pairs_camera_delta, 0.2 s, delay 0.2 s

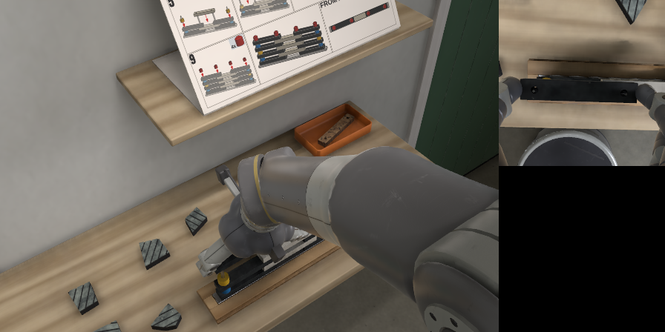R -8 139 870, -14 41 90, 84 -43 33, 119, tips 0 -75 176, 30 100 174, 0 68 178, -30 106 172. Base. Camera 847, -6 -70 -72

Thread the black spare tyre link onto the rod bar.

position x=+0 y=+6 z=+7 rotation rx=+0.1 ry=-0.1 rz=+0.0 grip=-15 thumb thumb_x=+0 thumb_y=+11 thumb_z=+2 index index_x=+0 index_y=+0 index_z=+0 middle middle_x=+0 middle_y=-17 middle_z=+1 ring ring_x=+0 ring_y=+2 ring_z=-1 | base forward=+0 left=+0 turn_left=+0.0
